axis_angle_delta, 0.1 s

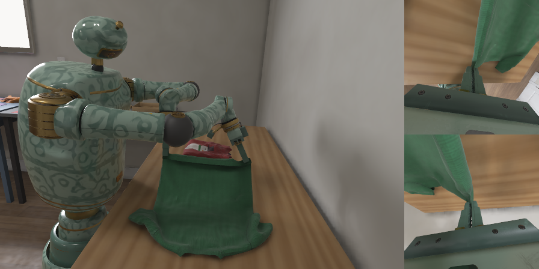R 622 38 137, 46 -14 -87, 2 99 -16, 4. L 324 39 137, 3 -29 -96, -1 -96 29, 4. Base. Camera 505 -851 501, -5 95 -30, 100 7 5

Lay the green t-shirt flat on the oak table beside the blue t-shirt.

right position: 0.0 1.9 -2.2; rotation: 0.90 -0.13 0.41 1.2; gripper: 0.0
left position: 0.0 2.0 -2.2; rotation: -1.00 0.07 0.00 1.8; gripper: 0.1
base: 0.0 0.0 0.0
